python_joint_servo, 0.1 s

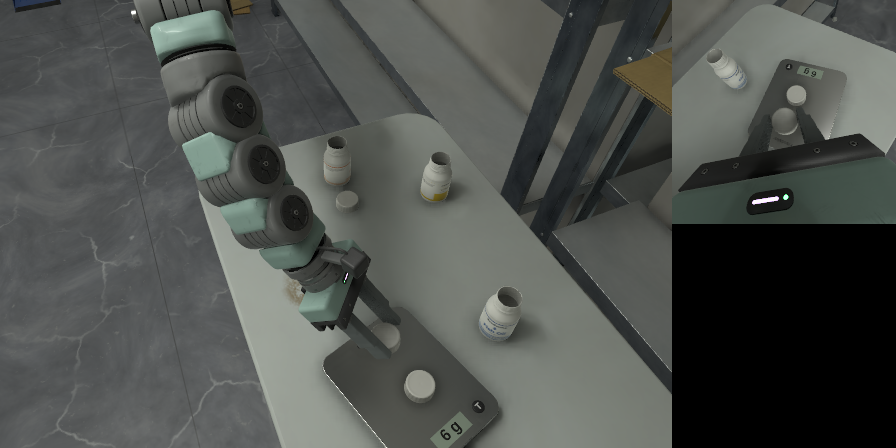R joints 25 33 28 -12 46 -12 86, 566 -569 88, 57 -23 -79, -37 -93 0, 43. Torso joints 285. Base. Camera 479 -906 759, 3 63 -78, 100 -6 0
arm.servo_j([0.429, 0.568, 0.480, -0.203, 0.805, -0.210, 1.501])
arm.gripper.move(0.043)
torso.move(0.285)
base.move(0.000, 0.000, 0.000)

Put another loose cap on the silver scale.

arm.servo_j([0.483, 0.559, 0.432, -0.201, 0.860, -0.172, 1.623])
arm.gripper.move(0.037)
